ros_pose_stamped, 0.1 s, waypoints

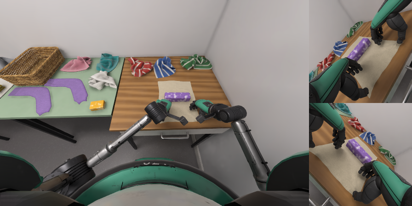R 381 -227 838, 4 1 -100, 97 25 4, 56, tips 14 11 124, 22 82 126, 3 82 126, -13 81 122, -28 83 109. L 378 -60 840, 3 -2 -100, -93 37 -4, 55, tips 15 -12 124, 22 -82 126, 4 -81 126, -13 -81 122, -27 -82 109. Base. Head 0 52. Camera 104 0 1346, 57 0 -82, 0 -100 0
right_pose: {position: {x: 0.3810, y: -0.2275, z: 0.8381}, orientation: {x: 0.610, y: 0.792, z: 0.016, w: 0.012}}
right_gripper: {position: 0.0558}
right_thumb: {thumb_x: 0.0138, thumb_y: 0.0112, thumb_z: 0.1237}
right_index: {index_x: 0.0224, index_y: 0.0819, index_z: 0.1259}
right_middle: {middle_x: 0.0029, middle_y: 0.0822, middle_z: 0.1258}
right_ring: {ring_x: -0.0127, ring_y: 0.0806, ring_z: 0.1219}
right_little: {little_x: -0.0275, little_y: 0.0826, little_z: 0.1093}
left_pose: {position: {x: 0.3779, y: -0.0601, z: 0.8404}, orientation: {x: -0.559, y: 0.829, z: -0.017, w: 0.009}}
left_gripper: {position: 0.0548}
left_thumb: {thumb_x: 0.0145, thumb_y: -0.0118, thumb_z: 0.1240}
left_index: {index_x: 0.0218, index_y: -0.0819, index_z: 0.1263}
left_middle: {middle_x: 0.0036, middle_y: -0.0812, middle_z: 0.1255}
left_ring: {ring_x: -0.0126, ring_y: -0.0808, ring_z: 0.1219}
left_little: {little_x: -0.0274, little_y: -0.0822, little_z: 0.1093}
base: {forward: 0.0000, left: 0.0000, turn_left: 0.000}
head: {pan: -0.001, tilt: 0.899}

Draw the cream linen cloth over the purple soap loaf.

right_pose: {position: {x: 0.3836, y: -0.2250, z: 0.8358}, orientation: {x: 0.610, y: 0.792, z: 0.017, w: 0.012}}
right_gripper: {position: 0.0560}
right_thumb: {thumb_x: 0.0132, thumb_y: 0.0106, thumb_z: 0.1231}
right_index: {index_x: 0.0218, index_y: 0.0820, index_z: 0.1261}
right_middle: {middle_x: 0.0032, middle_y: 0.0828, middle_z: 0.1257}
right_ring: {ring_x: -0.0127, ring_y: 0.0815, ring_z: 0.1218}
right_little: {little_x: -0.0272, little_y: 0.0839, little_z: 0.1090}
left_pose: {position: {x: 0.3794, y: -0.0618, z: 0.8366}, orientation: {x: -0.561, y: 0.828, z: -0.018, w: 0.008}}
left_gripper: {position: 0.0552}
left_thumb: {thumb_x: 0.0147, thumb_y: -0.0114, thumb_z: 0.1240}
left_index: {index_x: 0.0211, index_y: -0.0818, index_z: 0.1257}
left_middle: {middle_x: 0.0036, middle_y: -0.0813, middle_z: 0.1255}
left_ring: {ring_x: -0.0126, ring_y: -0.0819, ring_z: 0.1218}
left_little: {little_x: -0.0270, little_y: -0.0834, little_z: 0.1089}
base: {forward: 0.0000, left: 0.0003, turn_left: 0.000}
